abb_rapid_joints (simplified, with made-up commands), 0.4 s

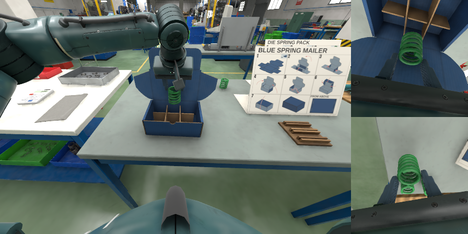R joints 133 81 -119 57 -104 94 -131, 373 -731 111, 8 -26 -96, 97 23 1, 49. L joints 113 16 -92 92 83 -85 73, 522 4 163, 50 -2 -87, 6 100 1, 49. Torso joints 244. Base. Head 0 40. Camera 114 0 361, 76 0 -65, 0 -100 0
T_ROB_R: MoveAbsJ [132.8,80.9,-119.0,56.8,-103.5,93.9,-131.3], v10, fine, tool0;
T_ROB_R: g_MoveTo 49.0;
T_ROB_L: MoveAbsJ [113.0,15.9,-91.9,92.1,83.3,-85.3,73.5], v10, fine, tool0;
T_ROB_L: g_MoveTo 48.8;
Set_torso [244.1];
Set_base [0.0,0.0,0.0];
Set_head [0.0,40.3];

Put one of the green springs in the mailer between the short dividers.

T_ROB_R: MoveAbsJ [132.9,81.0,-118.9,56.9,-103.7,94.0,-131.2], v10, fine, tool0;
T_ROB_R: g_MoveTo 39.0;
T_ROB_L: MoveAbsJ [110.9,16.5,-93.1,93.2,81.0,-83.7,74.2], v40, fine, tool0;
T_ROB_L: g_MoveTo 39.0;
Set_base [-0.1,0.0,0.0];
